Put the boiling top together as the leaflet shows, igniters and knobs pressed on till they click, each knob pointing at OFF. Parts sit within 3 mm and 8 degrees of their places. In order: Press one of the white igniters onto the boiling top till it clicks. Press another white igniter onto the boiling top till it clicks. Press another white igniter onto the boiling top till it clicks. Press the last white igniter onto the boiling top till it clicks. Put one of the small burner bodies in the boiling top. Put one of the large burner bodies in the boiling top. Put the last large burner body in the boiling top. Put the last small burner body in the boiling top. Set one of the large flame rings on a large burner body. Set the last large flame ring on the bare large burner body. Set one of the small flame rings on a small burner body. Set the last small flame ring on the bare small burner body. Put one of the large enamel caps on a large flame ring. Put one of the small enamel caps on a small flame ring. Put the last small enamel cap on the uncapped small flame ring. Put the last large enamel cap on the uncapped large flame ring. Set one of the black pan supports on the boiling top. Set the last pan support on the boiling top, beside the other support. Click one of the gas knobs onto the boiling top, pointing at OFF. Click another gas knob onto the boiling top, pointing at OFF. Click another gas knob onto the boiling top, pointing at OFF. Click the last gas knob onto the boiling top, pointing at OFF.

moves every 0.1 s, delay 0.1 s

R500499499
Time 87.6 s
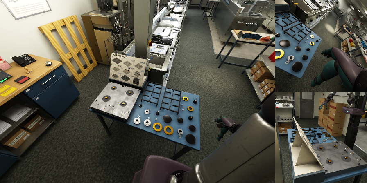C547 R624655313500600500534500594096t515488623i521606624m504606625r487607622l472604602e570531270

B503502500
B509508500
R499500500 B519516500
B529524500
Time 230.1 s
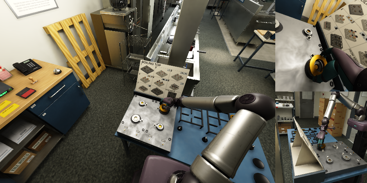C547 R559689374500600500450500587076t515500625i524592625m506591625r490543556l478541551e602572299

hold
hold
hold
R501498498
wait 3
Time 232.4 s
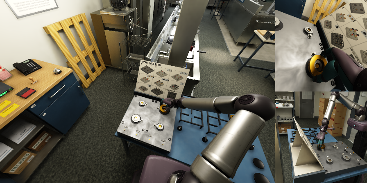C547 R560692374500600500450500587076t515500625i524592625m506591625r490543556l478541551e603574299

R500505499
R500503499
hold
R500500499
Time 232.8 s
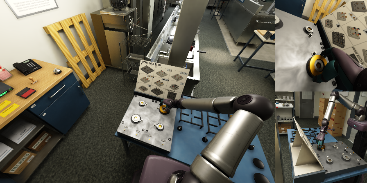C547 R560693374500600500450500587076t515500625i524592625m506591625r490543556l478541551e603575300

hold
hold
Ri498485500
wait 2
Rt500514501i499493501m501493500
Rt501500500i501500500m500499500
R500499499t500498500i500502500m500502500
R500498499t500496500i500504500m500504500
R502492496t500493499i499507500m500511500r500499502l500499501
R507485491t500493499r501497503l501497503
R519482478500501500500t500497500i500505500m500505500r500498506l501498505
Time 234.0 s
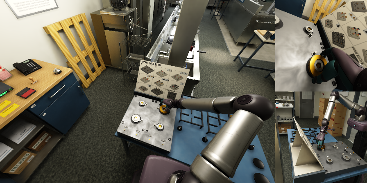C547 R560692374500600500450500587091t515493624i523599625m506600626r490542557l478541552e603574298

R531485465500503500500r500499504l501499503
R541490454500506500500l500500502
R545494449500510500500r500500502l500500502
R547497447500513500500
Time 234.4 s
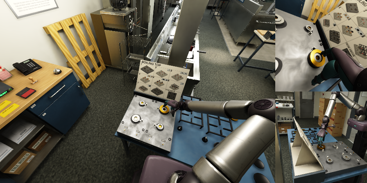C547 R570688363500600500454500589096t515492624i523602625m506602625r490540562l478539556e611568285

R547499447499516500500r500500502
R547500447499517500500r500500502l501500502
R546500448500517500500r500500502
R547500447500517500500r500500502
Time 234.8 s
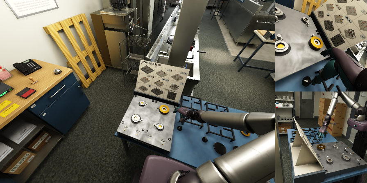C547 R586687345500600500471500596096t515492624i523602626m506602625r490540564l479539558e615563270

R546500447500517500500l500500501
R547500447500518500500
R546500448500518500500
R546500448500518500500
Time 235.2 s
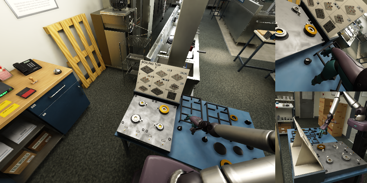C547 R602687328500600501491499600096t515492624i523602626m506602625r490540566l479539559e618561252

R546500447499517500500
R546501447499517500500
R546501447499517500500
R546503448500517500500
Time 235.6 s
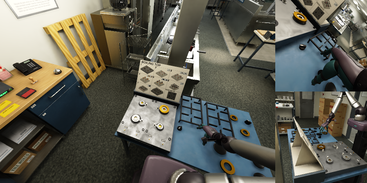C547 R618688311500600500511500599096t515492624i523602626m506602625r490540566l479539560e619562234

R546504448500517500500
R546506448500517500500
R546508448500517499500
R545513449500517499500
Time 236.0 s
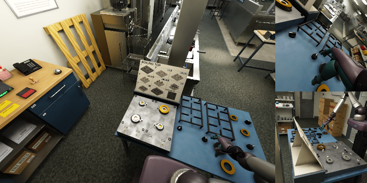C547 R634689294499600500531500595096t515492624i523602626m506602625r490540566l479539560e617566216

R544518451500516499500
R540526455500513500500
R534533462499509500500
R522536474499505500500
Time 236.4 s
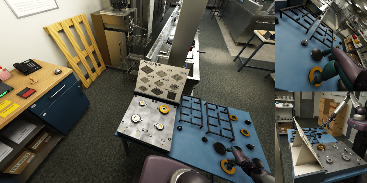C547 R649696278500600501547499588096t515492624i523602626m506602625r490540566l479539560e616576203

R511532487
R503521496
hold
R499502500
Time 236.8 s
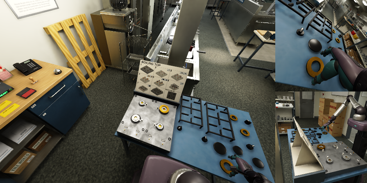C547 R654706273500600500550500587096t515492624i523602626m506602625r490540566l479539560e619583201

hold
hold
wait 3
R498499502
hold
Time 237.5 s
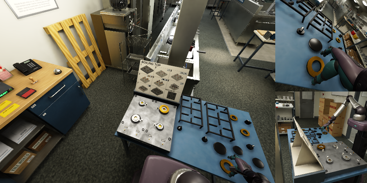C547 R653706273500600500550500587096t515492624i523602626m506602625r490540566l479539560e619583202

hold
hold
R499506501
R499512501
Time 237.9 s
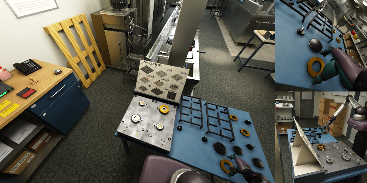C547 R653706273500600500550500587096t515492624i523602626m506602625r490540566l479539560e619583202

R500517501
R500516501
R499511501
hold
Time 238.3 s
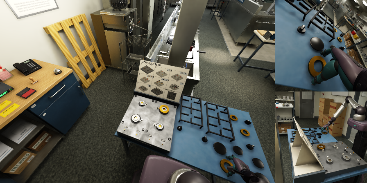C547 R653711273500600500550500587096t515492624i523602626m506602625r490540566l479539560e621587203

hold
R499500500
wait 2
Rt500505500i500497500m500496500
hold
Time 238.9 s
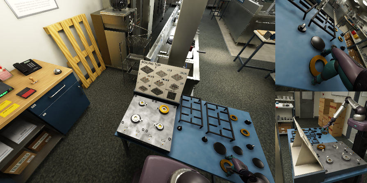C547 R653712273500600500550500587095t515492624i523602626m506602625r490540566l479539560e622588204

Rt500504500i500497500m500495500
Rt500504500i500496500m500495500
Rt500505500m500495500
Ri500497500m500495500
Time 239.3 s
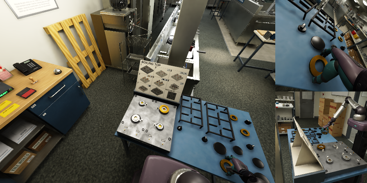C547 R653712273500600500550500587083t515498624i523596626m506596625r490540566l479539560e622588204

Rt500499500i500497500m500495500
Ri500497500m501500500
Ri500497500m500501500
Ri501500500
Rt500511501i500497500m500494500r500500499l500500499
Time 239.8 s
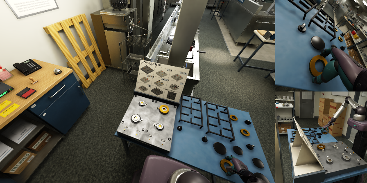C547 R653712274500600500550500587080t515499625i524593626m506594625r490540566l479539559e622588204

Rt500522501i499492501m500489500r500500497l501500498
Rt501530499i499487500m500485498l501500497
Rr500500497
R499494501i499486500m500485498r500500497l501500497
R499485501t501528499r500500497
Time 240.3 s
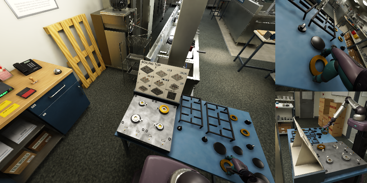C547 R653712273500600500550500587076t515501625i524592626m506592625r490540562l479539556e622587204

R495471503r500500497l500501498
R488457506r500501497l500500498
R477450511
R465450518r500501498l500501498
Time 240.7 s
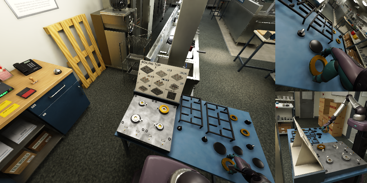C547 R650700275500600500550500587076t515501625i524592626m506592625r490541558l479539553e617576205

R455457523
R447466527
R443474529r500501499l500501499
R441480530
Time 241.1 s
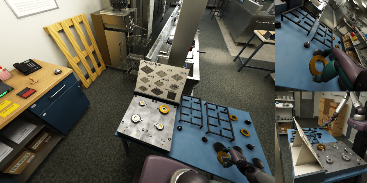C547 R634688283500600500550500587076t516501625i524592626m506592625r490541557l479540552e612558220

R440485531
R439489531r499501499l500501499
R438492532
R438494531
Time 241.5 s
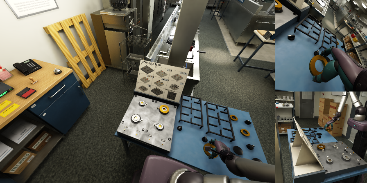C547 R611683295500600500550500587076t516501625i524592626m506592625r490543556l478542551e608549241

R439496531500500500500
R439498531
R439499531e489506562
R438499530
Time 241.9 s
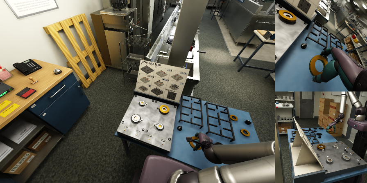C547 R593683305500600500550500587076t516501625i524592626m506592625r490543556l478542551e605548262

R438499530
R438499530
R438500530e469511560
R438499530e466511555
